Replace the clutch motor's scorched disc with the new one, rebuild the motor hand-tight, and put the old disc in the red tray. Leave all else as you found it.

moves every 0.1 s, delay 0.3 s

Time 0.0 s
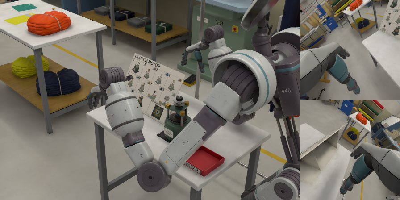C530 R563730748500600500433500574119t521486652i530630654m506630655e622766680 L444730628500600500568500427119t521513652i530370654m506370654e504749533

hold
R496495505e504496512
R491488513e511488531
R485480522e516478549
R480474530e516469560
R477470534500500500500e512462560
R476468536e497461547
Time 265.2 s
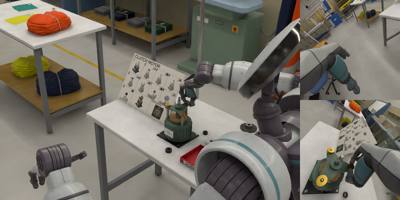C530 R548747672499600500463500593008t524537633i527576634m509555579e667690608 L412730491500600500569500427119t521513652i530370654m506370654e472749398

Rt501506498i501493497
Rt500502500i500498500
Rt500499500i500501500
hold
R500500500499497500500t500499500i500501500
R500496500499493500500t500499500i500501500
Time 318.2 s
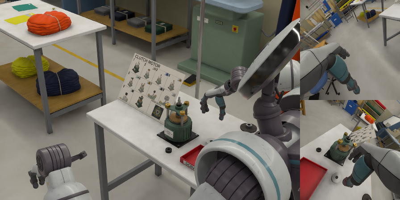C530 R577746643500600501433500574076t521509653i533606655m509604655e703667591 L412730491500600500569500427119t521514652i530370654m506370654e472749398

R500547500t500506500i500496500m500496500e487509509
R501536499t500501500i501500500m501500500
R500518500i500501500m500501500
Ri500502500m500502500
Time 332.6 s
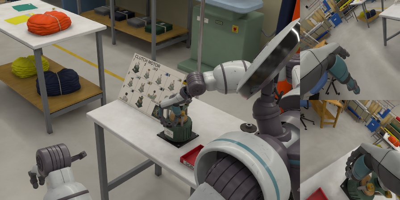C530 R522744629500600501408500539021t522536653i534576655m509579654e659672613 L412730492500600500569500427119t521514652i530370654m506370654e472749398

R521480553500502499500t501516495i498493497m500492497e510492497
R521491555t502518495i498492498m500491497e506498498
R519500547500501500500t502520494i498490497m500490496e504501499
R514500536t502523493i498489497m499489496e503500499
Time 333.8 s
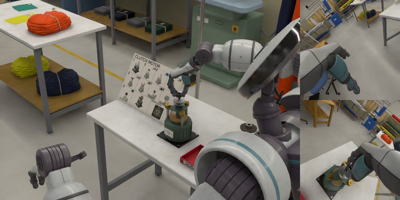C530 R535725662500600500410500543021t522536653i534576655m509579654e666664612 L412730491500600500569500427119t521514652i530370654m506370654e472749398

R500508500t502517495i498492497
Rt502520494i498491496m500490496
Rt503522494i498490497m500489496
Rt503523493i499490496
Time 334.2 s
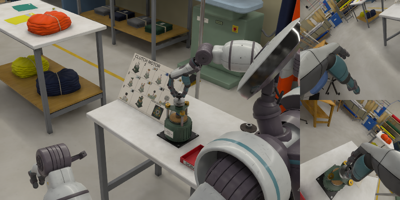C530 R535726662500600501410500543021t521536653i534576655m509579654e666665612 L412730491500600500569500427119t521514652i530370654m506370654e472749398

hold
hold
R500504500
R500501500
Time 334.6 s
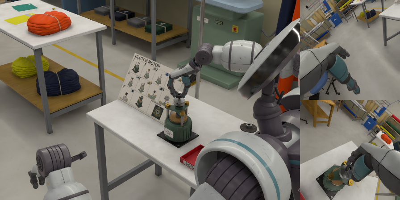C530 R535726662500600501410500543020t521536653i534575654m509579654e666665612 L412730491500600500569500427119t521514652i530370654m506370654e472749398

R501500499
hold
R501500499
Rt502516496i498493498m499491496
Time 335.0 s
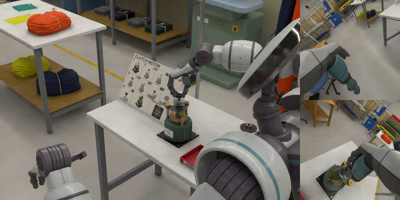C530 R535726662500600500410500543020t521536653i534575654m509579654e666665612 L412730491500600500569500427119t521514652i530370654m506370654e472749398

hold
hold
R500504500i499493498m500492497
R500507500
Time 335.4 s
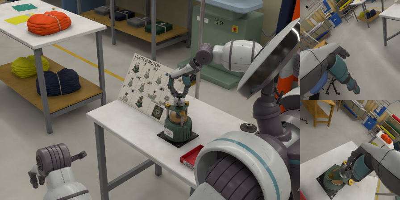C530 R536726661500600500410500543021t522536653i534576654m509579654e666665612 L412730491500600500569500427119t521514652i530370654m506370654e472749398

R500506500
hold
Rt501517495
hold
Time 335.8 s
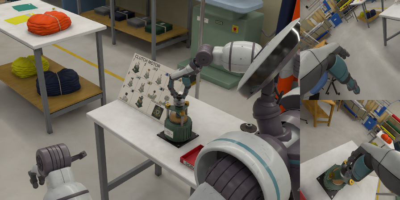C530 R536728661500600500410500543021t522536653i534576654m509579654e666665612 L412730491500600500569500427119t521514652i530370654m506370654e472749398

hold
R499502500m499491496
R499504500
R500505500t501519495i498492498
R500504501500503500500t501520495m500491497
R500504501500514500500t502523493i498491497m500490496
R499504501500526500500t502524493i499490497e499511500
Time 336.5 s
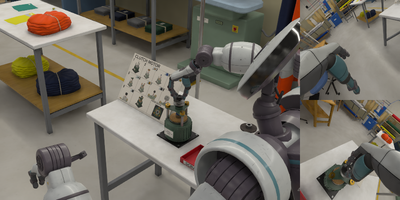C530 R536728661500600500410500543021t522535653i534576654m509578653e666666612 L412730491500600500569500427119t521514652i530370654m506370654e472749398

R499504501500533500500e494521501
R499504501501539499500i499491497e487531502
R499504501501545499500e477537503
R499504501501537500500e477528503
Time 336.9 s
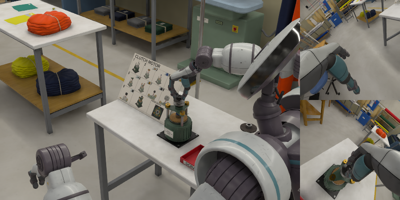C530 R536728661500600500419500559021t522535653i533575654m509578653e666667611 L412730491500600500569500427119t521514652i530370654m506370654e472749398

R499503500501519500500e486513502
hold
hold
Rt504522493
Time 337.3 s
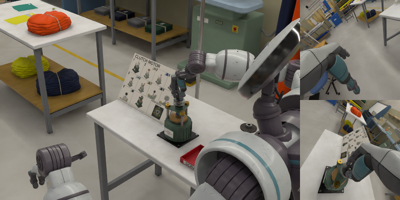C530 R535729661499600499462500593020t520535653i534574654m509578653e659679612 L412730491500600500569500427119t521514652i530370654m506370654e472749398

R499503500500499499500t502511497i499496499m500495498
Rt499500500i500501500m500499500
Rt500499500m500501500
R500503500500499500500
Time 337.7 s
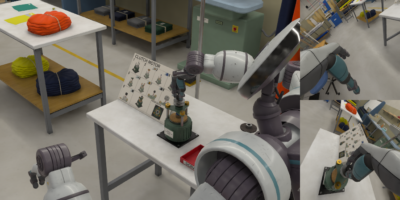C530 R536729661500600500467500594020t521536653i534575654m509578654e658680613 L412730491500600500569500427119t521514652i530370654m506370654e472749398

R500503500500490500500t500500499i500501500m500501500
R500502500500479500500t500499500i500502500m500502500
R501500501499473500500t500495500i500506500m500506500
R502499501499474501500t500491500i500512500m500509500
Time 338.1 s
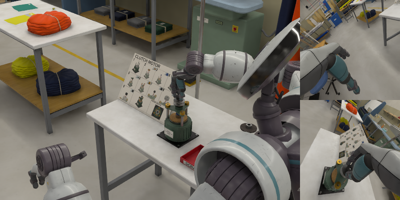C530 R535729661500600500466500594024t520533653i534576654m509580654e658680613 L412730491500600500569500427119t521514652i530370654m506370654e472749398

R501499501500483501500t500489500i500512500m500509500
Rt501495500
Rt501500500i500504500
hold
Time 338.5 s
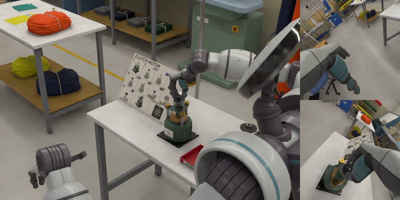C530 R536729662501600500437500578035t521529653i534582654m509586654e664679611 L412730491500600500569500427119t521514652i530370654m506370654e472749398

hold
Rm500500501
R501501500
hold
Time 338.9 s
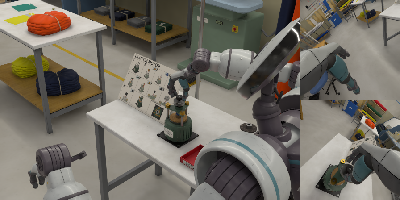C530 R535729662500600500432500574046t521524653i534591654m509591654e664679611 L412730491500600500569500427119t521514652i530370654m506370654e472749398

hold
hold
R497500503
R493500506
R484500505e484499505
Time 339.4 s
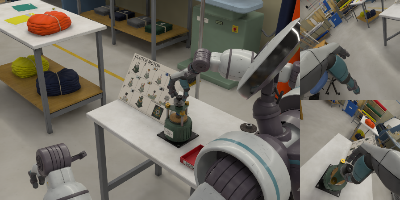C530 R536729662500600500433500574046t521525653i534591654m509591655e665679611 L412730492500600500569500427119t521514652i530370654m506370654e472749398

R476501502
R475500507
R480501515500500500500t501508500
R491501523t499509500
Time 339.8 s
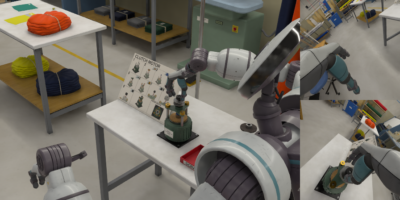C530 R532729663500600500433500574051t521520653i534591654m509591655e661680612 L412730492500600500569500427119t521514652i530370654m506370654e472749398

R503501524t497509500
R516500519t495506500
R524501509t494502500
R525501497t494497500
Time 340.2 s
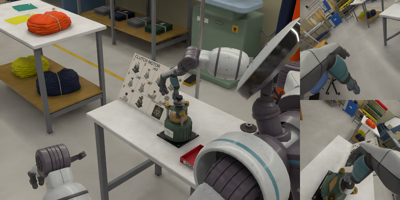C530 R525729669500600499433501574045t525526654i534591654m509591655e652681614 L411730491500600500569499427119t521514652i530370654m506370654e472749398

R520501486t496493500
R508501478t499490500
R496501476t502490501e505497499
R484501480t505491501
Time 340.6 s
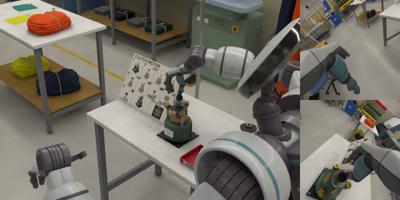C530 R533729672500600500433500574036t518534652i534591654m509591655e658680613 L412730492500600500569500427119t521514652i530370654m506370654e472749398

R476500489t509495501
R475500502t510502500
R480500514t509508500
R491501522t504511500
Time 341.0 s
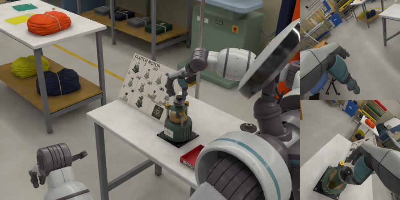C530 R532729664500600500432500574053t514517653i534591654m509591655e661679612 L412730492500600500569500427119t521514652i530370654m506370654e472749398

R503501523t500511499
R516500518t497509499
R523500510t494504499
R525501498t492498500
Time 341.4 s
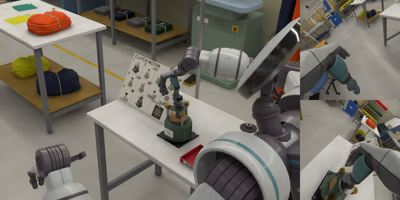C530 R525730669500600499433501574049t528522654i534591654m509591655e652681614 L411730491500600500569499427119t521514652i530370654m506370654e472749398

R521502486t492492501e523495495
R510502478t495487503
R497502474t500485503
R484501479t504487502
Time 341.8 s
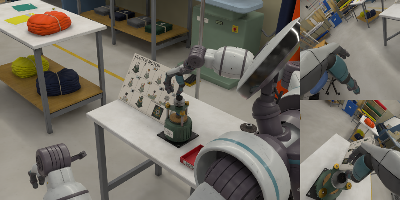C530 R533729672500600500433500574033t521538651i534591654m509591655e657680613 L412730492500600500569499427119t521514652i530370654m506370654e472749398

R476500489t508493501
R475500503t509500501
R480500514t507506500
R491500521t504510500
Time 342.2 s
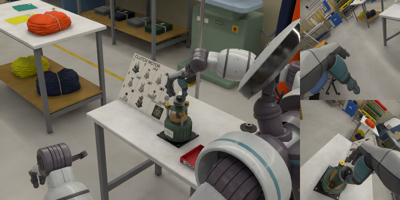C530 R532730664500600500432500574053t515517653i534591654m509591655e661680612 L412730491500600500569500427119t521514652i530370654m506370654e472749398

R503500523t500511499
R516500519t496510499e508495499
R524501511t492505499
R525501498t490499500
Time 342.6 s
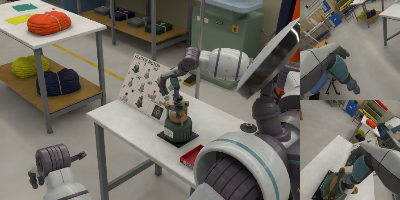C530 R525730669500600499433501574051t529520654i534591654m509591655e652681614 L411730491500600500569499427119t521514652i530370654m506370654e472749398

R521503486t491493501
R510503478t495488502
R500502474t500486502
R499500477t504489502
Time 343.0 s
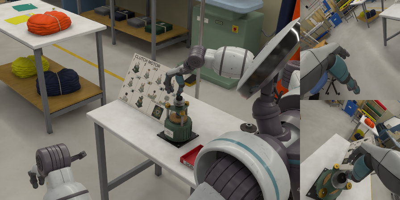C530 R533729672500600500433500574034t520537651i534591654m509591655e658680613 L412730492500600500569499427119t521514652i530370654m506370654e472749398

R504500483t507494501
R505500491t505499500
Rt503503500
hold
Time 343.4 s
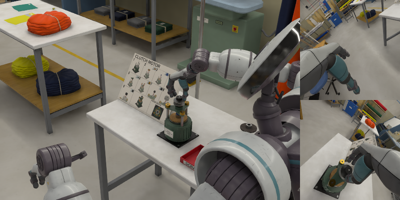C530 R535730663500600500432500574049t518522654i534591654m509591655e663680611 L412730491500600500569500427119t521514652i530370654m506370654e472749398

hold
R500500500t500502500
hold
hold
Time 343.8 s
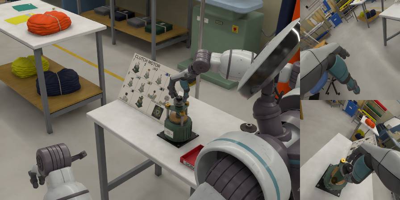C530 R536730662500600500433500574047t521523654i534591654m509591655e665680611 L412730492500600500569500427119t521514652i530370654m506370654e472749398

R500500500
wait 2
R497500504
R492500506
R483500505
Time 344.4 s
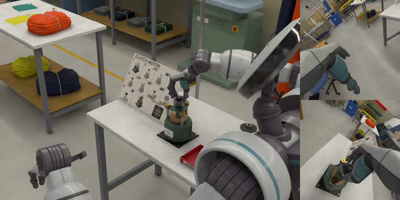C530 R536730662500600500433500574046t521525654i534591654m509591655e665680611 L412730492500600500569500427119t521514652i530370654m506370654e472749398

R476500502
R475500507e476500506
R480501515t501508499
R491501523t500510499
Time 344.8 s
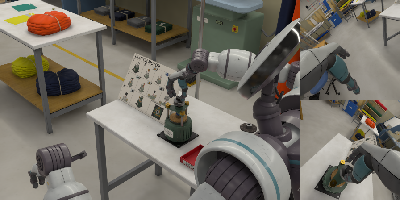C530 R533730663500600500433500574049t520522654i534591654m509591655e661680612 L412730492500600500569500427119t521514652i530370654m506370654e472749398

R504502524t497510499
R516500519t496506499
R524500510t495502499
R524501497t495498500
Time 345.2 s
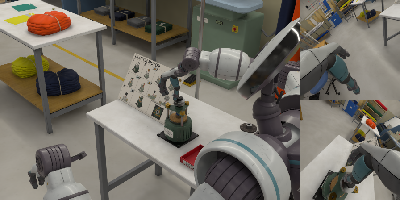C530 R524730668500600499433501574047t525523654i534591654m509591655e652681614 L411730491500600500569499427119t521514652i530370654m506370654e472749397

R520500487t496494500
R513495488t498490501
R507489493t501489502
R503487493t503491502
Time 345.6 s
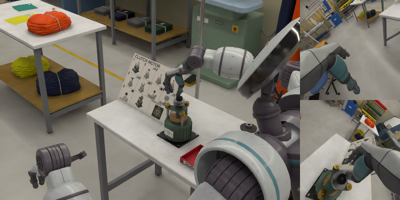C530 R532730673500600500433500574036t520535652i534591654m509591655e658680613 L412730492500600500569500427119t521514652i530370654m506370654e472749398

R501490489t503496501
R500497483t502500500e506495499
R500503480
R500511485t501502500
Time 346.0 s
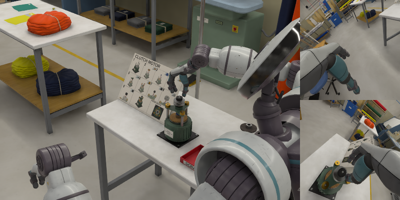C530 R536726669500600500433500574046t519524653i534591654m509591655e663679612 L412730491500600500569500427119t521514652i530370654m506370654e472749398

R501516494
R501512500
R500505501
hold
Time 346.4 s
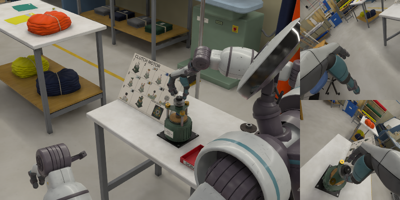C530 R536727662500600500433500574047t521524653i534591654m509591655e665678611 L412730491500600500569500427119t521514652i530370654m506370654e472749398

hold
R500500500500488500500t500502500m500498500
R500500500500476500500t500505500i500496501m500494500
R501500501499471500500t500505500
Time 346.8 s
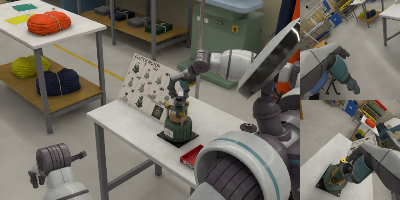C530 R536730662500600500433500574045t521525653i534591654m509591655e665679611 L412730492500600500569500427119t521514652i530370654m506370654e472749398

R500500501499470500500t500505500i500495500m500500499
R500501500499467501500t500505500i500494500m500500499
R500500499499464501500t500504500i500494500e490502503
R500499500499463500500t500505500i500494500
